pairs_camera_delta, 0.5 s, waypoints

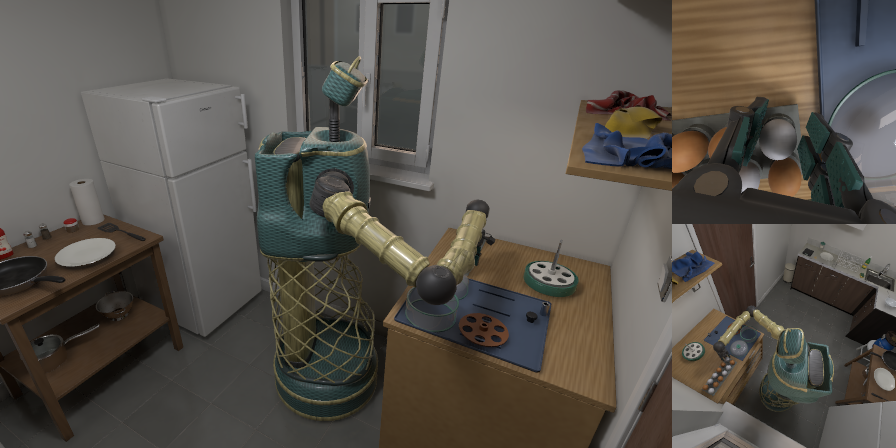R 538 154 1638, 0 88 47, -82 27 -51, 47. Base. Camera 956, 0 -88 -47

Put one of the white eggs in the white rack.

position x=+0 y=+7 z=+3 rotation rx=+0.0 ry=+0.1 rz=-0.1 | base forward=+0 left=+0 turn_left=+0.0
